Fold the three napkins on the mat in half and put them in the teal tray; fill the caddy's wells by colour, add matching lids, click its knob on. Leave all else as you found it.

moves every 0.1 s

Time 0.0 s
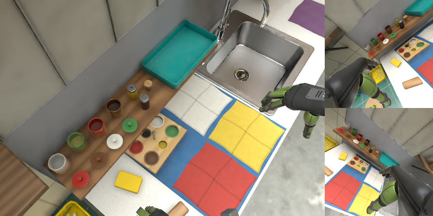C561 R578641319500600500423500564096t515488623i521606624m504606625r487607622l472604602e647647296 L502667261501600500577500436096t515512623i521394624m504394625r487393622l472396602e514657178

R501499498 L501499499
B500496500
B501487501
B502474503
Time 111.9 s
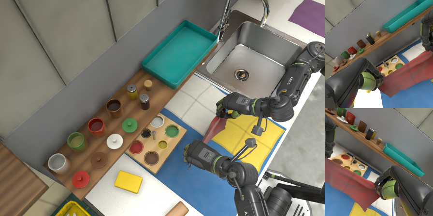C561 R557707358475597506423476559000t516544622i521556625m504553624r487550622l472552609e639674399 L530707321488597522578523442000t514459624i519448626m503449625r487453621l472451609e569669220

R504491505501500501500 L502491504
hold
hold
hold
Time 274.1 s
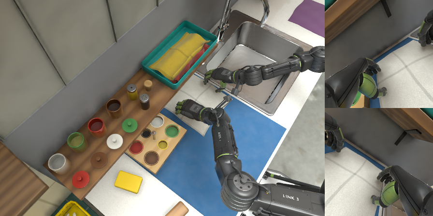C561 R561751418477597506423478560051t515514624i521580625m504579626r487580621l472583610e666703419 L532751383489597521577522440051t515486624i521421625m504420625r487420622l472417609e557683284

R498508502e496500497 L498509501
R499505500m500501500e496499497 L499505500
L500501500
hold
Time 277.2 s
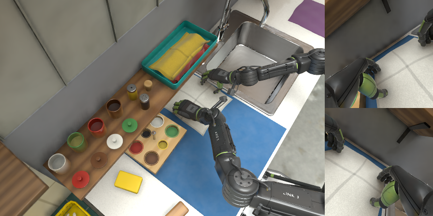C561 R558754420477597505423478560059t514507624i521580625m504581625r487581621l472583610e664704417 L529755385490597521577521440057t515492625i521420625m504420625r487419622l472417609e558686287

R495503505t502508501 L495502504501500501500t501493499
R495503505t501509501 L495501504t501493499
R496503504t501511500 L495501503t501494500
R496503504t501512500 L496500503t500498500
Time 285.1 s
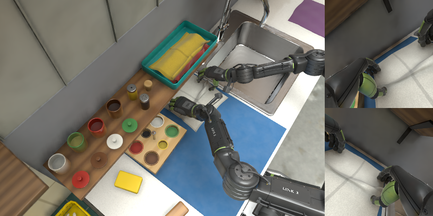C561 R554754423477597506423478560052t515513624i521580625m504581625r487581621l472583610e661704416 L525755389489597521577522440050t515485624i521420625m504420625r487419622l472417609e559687292

L498501501t500498500
L499501500t500499500
Lt500499500
L499501500t500499500
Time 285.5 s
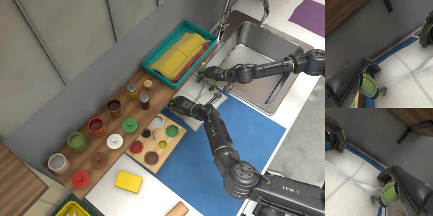C561 R554754423477597506423478560052t515513624i521580625m504581625r487581621l472583610e661703415 L524755390489597522577522440051t515486624i521420625m504420625r487419622l472417609e560687293

Lt500499500
Lt500499500
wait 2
L501501499t500499500
L503501497
L503501497
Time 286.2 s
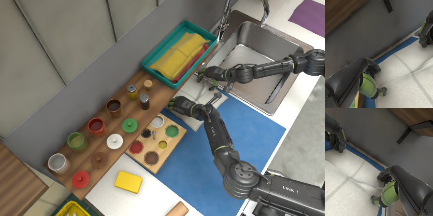C561 R554754423477597506423478560053t515513624i521580625m504581625r487581621l472583610e661703415 L524755389489597522577522440051t515485624i521420625m504420625r487419622l472417609e559687292

L504501497
L504501496
L504501496t500503500
Rt499497500 L505501496t500505501
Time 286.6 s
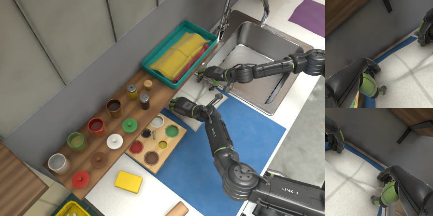C561 R554754423477597506423478560053t515513624i521580625m504581625r487581621l472583610e661703416 L525755388489597522577522440048t515482624i521420625m504420625r487419622l472417609e559687291

L505500496t499506501
L505500497t499508501
L505501497
L505501496t500509500
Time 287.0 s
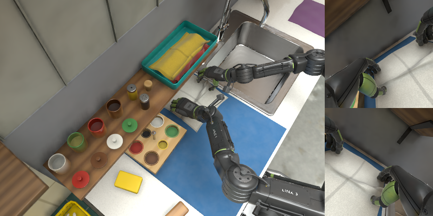C561 R554754423477597506423478560053t515513624i521580625m504581625r487581621l472583610e661703416 L527755388489597522577523440049t515483625i521420625m504420625r487419622l472417609e559687290

L505501496t500509500
L505501496t500510500
L505502496
L505502496
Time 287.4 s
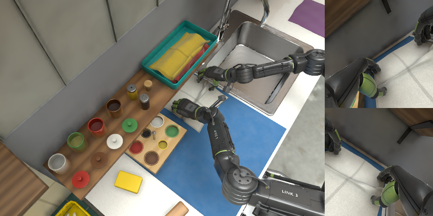C561 R554754423477597506423478560053t515513624i521580625m504581625r487581621l472583610e661703416 L528755387489597522577523440051t515485624i521420625m504420625r487419622l472417609e558687288

Rt500498500 L505502496t500509500
L505502496
L505502496
L505502496
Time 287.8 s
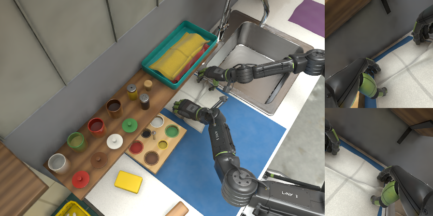C561 R554754423477597506423478560052t515513624i521580625m504581625r487581621l472583610e661703416 L529755385489597522577523440052t515486624i521420625m504420625r487419622l472417609e558687287

L505502496
L505502496t499508500
L505502496
L505502496
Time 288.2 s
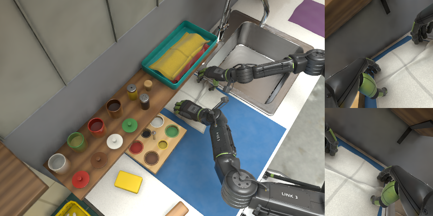C561 R554754423477597506423478560052t515513624i521580625m504581625r487581621l472583610e661703416 L531755384489597522577523440052t515487624i521420625m504420625r487419622l472417609e557687286

L505503496
hold
hold
hold
L503500498
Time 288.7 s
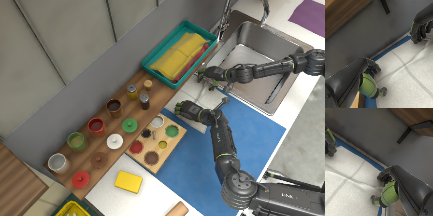C561 R554754423477597506423478560052t515513624i521580625m504581625r487581621l472583610e661703416 L531755384489597522577523440052t515486624i521420625m504420625r487419622l472417609e557687285

L502498499
L501496500t500508499
L500495500t500504499
L498496502t500497500e501494505
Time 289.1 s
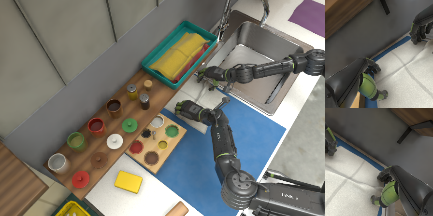C561 R554754423477597506423478560052t515513624i521580625m504581625r487581621l472583610e661703416 L531754384489597522577522440060t515494624i521420625m504420625r487419622l472417609e557686285

Rt500498501 L495497504t500493500e502497508
L495498505
L496499504
L497500503t500498500
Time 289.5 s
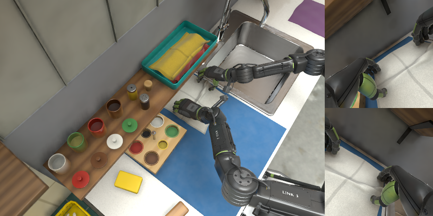C561 R554754423477597506423478560052t515513625i521580625m504581625r487581621l472583610e661703416 L529754386489597522577522440054t515488624i521420625m504420625r487419622l472417609e558685288

L498501502
L499502501
L500503500
L501503500
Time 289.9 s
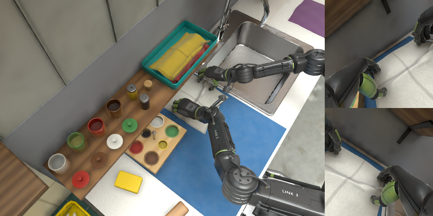C561 R554754423477597506423478560052t515513625i521580625m504581625r487581621l472583610e661703416 L528755387489597522577522440053t515487624i521420625m504420625r487419622l472417609e558686289

Rt499498500 L500502500
Lt501500501
Rt499498499 Lt501499501
hold
Rt500497499
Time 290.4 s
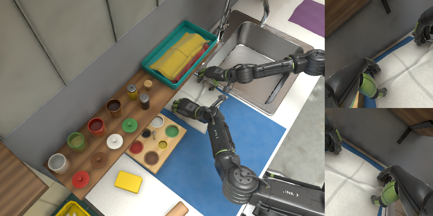C561 R555754423477597506423478560052t515514624i521580625m504581625r487581621l472583610e661703415 L528755387489597522577522440053t514487625i521420625m504420625r487419622l472417609e558686289

Lt501499500
Rt500497500
L499503500
L498503501t502498500
Rt499498501 L498503501
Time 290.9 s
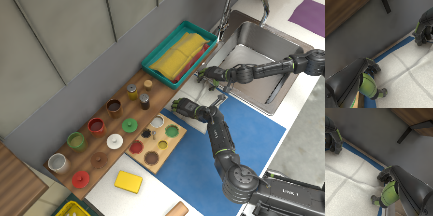C561 R555755423477597506423478560052t515513624i521580625m504581625r487581621l472583610e661703415 L528755387489597522577522440055t514489624i521420625m504420625r487419622l472417609e559686290

L498503501t502496500
L498503501t502495500
L498503502t502494500
Rt500497501 L498503502t502493500
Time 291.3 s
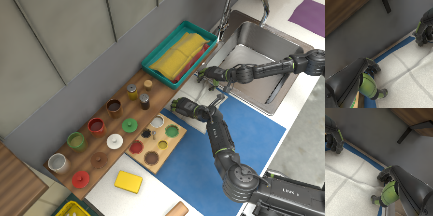C561 R555754423477597506423478560052t515514624i521580625m504581625r487581621l472583610e661703415 L527755388489597521577522440056t515490624i521420625m504420625r487419622l472417609e559687290

L498503502t501492500
L498503502
Rt500496500 L498503501t501492500
L497502501
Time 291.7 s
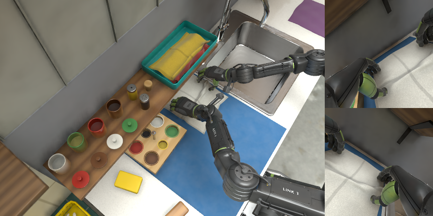C561 R555754423477597506423478560052t515514625i521580625m504581625r487581621l472583610e661703415 L526755389489597521577522440052t516487625i521420625m504420625r487419622l472417609e559687291

L497502501
L498502501
L498502501
Rt500497499 L498502501
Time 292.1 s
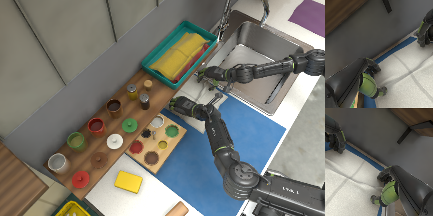C561 R554754423477597506423478560052t515513625i521580625m504581625r487581621l472583610e661703415 L525755389489597521577522440051t516485625i521420625m504420625r487419622l472417609e559687292

Lt500497499
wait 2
Lt499498500
Rt500500501i500499500r500496500l500496500 L500501499m500501500
Rt500506501i500497500m500498500r500494500l500494500 L500500499500500500500
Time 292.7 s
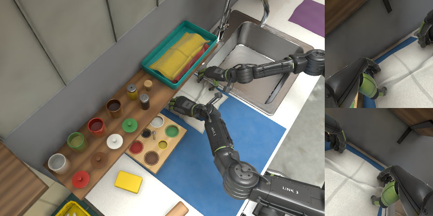C561 R554754423477597506423478560052t515513624i521580625m504581625r487581621l472583610e661703415 L525755390489597522577522440051t516485624i521420625m504420625r487419622l472417609e560687292

R501502499499500499500t500501501i500499500m500499500r500498500l500498500 L500498498i500501500r500501500l500501500
R501502499499500498500t500509499i500496499m500497499r500497500l500497500 L501497498499500500500
R501502499499501498500t500503500i500498500m500497500r500501500l500501500 L502496498499500499500i499500500r500504500l500504500
R502502499498501498500t501508499i500496500m500498500r500497500l500497500 L503497497499500498500t500495500i500502500m500502500r500506500l500506500
